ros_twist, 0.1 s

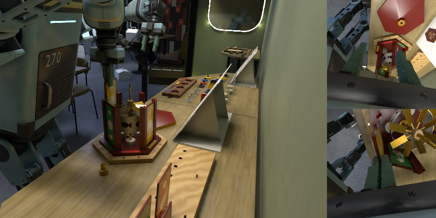R 271 -16 242, 0 -1 -100, 96 -29 1, 3. L 357 353 320, -13 -40 -91, 95 -32 1, 50. Base. Camera 532 -796 468, -7 93 -37, 99 9 4

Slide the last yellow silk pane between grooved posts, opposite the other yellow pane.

right_twist: {linear: {x: 0.000, y: -0.005, z: -0.172}, angular: {x: 0.00, y: 0.00, z: 0.00}}
right_gripper: {position: 0.000}
left_twist: {linear: {x: 0.000, y: 0.000, z: 0.000}, angular: {x: 0.00, y: 0.00, z: 0.00}}
left_gripper: {position: 0.050}
cmd_vel: {linear: {x: 0.000, y: 0.000}, angular: {z: 0.00}}
